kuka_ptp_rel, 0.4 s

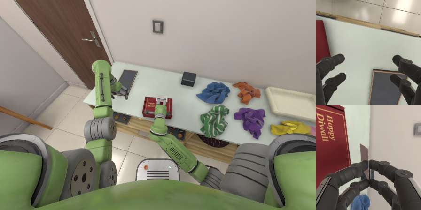R joints -47 -46 61 87 -39 -72 83, 497 -25 188, 93 -9 -34, 34 -4 94, 0, tips 18 -5 146, 18 6 146, -18 6 146, -18 -5 146. L joints 11 -1 79 31 53 -133 -56, 563 269 162, 9 -6 -99, 11 99 -5, 80, tips 19 48 147, 18 -48 147, -18 -48 147, -18 48 146. Torso joints 728. Base. Head 0 57. Camera 102 1 761, 54 0 -84, 0 -100 0

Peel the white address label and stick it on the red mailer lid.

R: PTP_REL {A1 -0.11, A2 0.51, A3 -1.50, A4 -0.85, A5 -1.28, A6 1.05, A7 1.51}
L: GRIP(80.2)
